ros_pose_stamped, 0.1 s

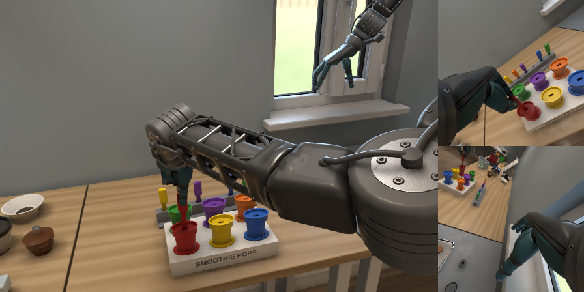R 355 -379 293, 0 0 -100, 91 42 0, 96, tips 15 -12 123, 21 106 124, 4 106 125, -13 107 122. L 577 286 186, 2 -1 -100, -64 77 -3, 1, tips 16 -35 125, 16 -57 126, 6 -45 64, -10 -43 56. Base. Camera 235 801 568, 40 -83 -40, -91 -42 -4
right_pose: {position: {x: 0.3548, y: -0.3793, z: 0.2932}, orientation: {x: -0.540, y: -0.842, z: 0.000, w: 0.002}}
right_gripper: {position: 0.0960}
right_thumb: {thumb_x: 0.0149, thumb_y: -0.0120, thumb_z: 0.1231}
right_index: {index_x: 0.0211, index_y: 0.1057, index_z: 0.1242}
right_middle: {middle_x: 0.0040, middle_y: 0.1063, middle_z: 0.1253}
right_ring: {ring_x: -0.0125, ring_y: 0.1067, ring_z: 0.1216}
left_pose: {position: {x: 0.5771, y: 0.2864, z: 0.1861}, orientation: {x: -0.341, y: 0.940, z: -0.010, w: 0.009}}
left_gripper: {position: 0.0014}
left_thumb: {thumb_x: 0.0156, thumb_y: -0.0348, thumb_z: 0.1248}
left_index: {index_x: 0.0158, index_y: -0.0572, index_z: 0.1260}
left_middle: {middle_x: 0.0065, middle_y: -0.0451, middle_z: 0.0639}
left_ring: {ring_x: -0.0098, ring_y: -0.0433, ring_z: 0.0561}
base: {forward: 0.0000, left: 0.0000, turn_left: 0.000}

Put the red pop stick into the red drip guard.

left_pose: {position: {x: 0.5770, y: 0.2863, z: 0.1812}, orientation: {x: -0.340, y: 0.940, z: -0.010, w: 0.009}}
left_gripper: {position: 0.0000}
left_thumb: {thumb_x: 0.0169, thumb_y: -0.0436, thumb_z: 0.1225}
left_index: {index_x: 0.0170, index_y: -0.0486, index_z: 0.1233}
left_middle: {middle_x: 0.0064, middle_y: -0.0452, middle_z: 0.0638}
left_ring: {ring_x: -0.0098, ring_y: -0.0434, ring_z: 0.0561}
base: {forward: 0.0001, left: 0.0000, turn_left: 0.000}
